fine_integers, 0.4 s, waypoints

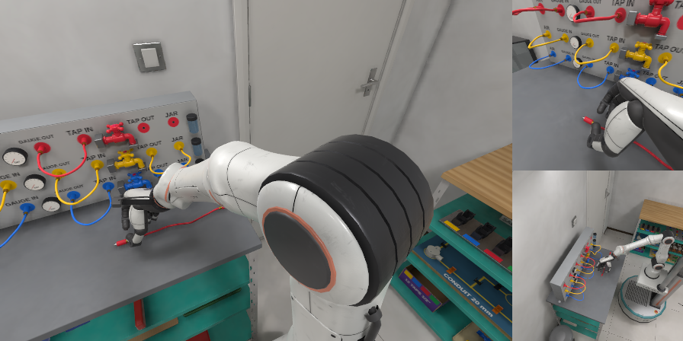R 548 288 27, -10 49 -87, 98 19 0, 11, tips 24 43 155, 25 90 157, 9 62 105, -14 57 94, -31 55 85. Base. Head -23 38. Camera 20 123 594, 72 -31 -62, -40 -92 0
54808,28801,2718,-17179,-20839,-4590,1141,2413,4326,15484,2461,9024,15703,911,6171,10514,-1410,5723,9364,-3063,5541,8470,0,0,0,-4095,6718

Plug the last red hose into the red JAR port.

54632,30745,849,-17366,-20758,-4780,1118,2415,4333,15483,2456,8976,15685,829,6138,10487,-1415,5738,9352,-3038,5540,8485,2,-4,0,-4088,6719
